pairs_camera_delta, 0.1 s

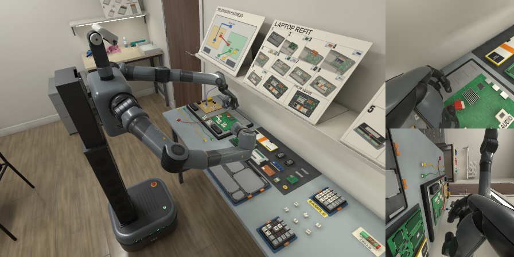R 266 22 1177, 53 11 84, -65 -58 49, 8, tips 17 29 108, 25 64 109, 6 44 75, -13 41 66. L 240 -125 1438, -14 97 21, -94 -6 -33, 14, tips 17 -25 108, 26 -68 109, 6 -44 75, -13 -40 67. Base. Camera 877, -6 -78 -62

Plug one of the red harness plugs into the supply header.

R: position x=+0 y=+0 z=+0 grip=+1 thumb thumb_x=-1 thumb_y=+0 thumb_z=+0 index index_x=+1 index_y=+1 index_z=+0 middle middle_x=+0 middle_y=+0 middle_z=+0 ring ring_x=+0 ring_y=+0 ring_z=+0 | L: position x=+0 y=+2 z=+1 rotation rx=+1.1 ry=-0.1 rz=+0.0 grip=+1 thumb thumb_x=+0 thumb_y=+0 thumb_z=+0 index index_x=+0 index_y=+0 index_z=+0 middle middle_x=+0 middle_y=+0 middle_z=+0 ring ring_x=+0 ring_y=+0 ring_z=+0 | base forward=+0 left=+0 turn_left=+0.0
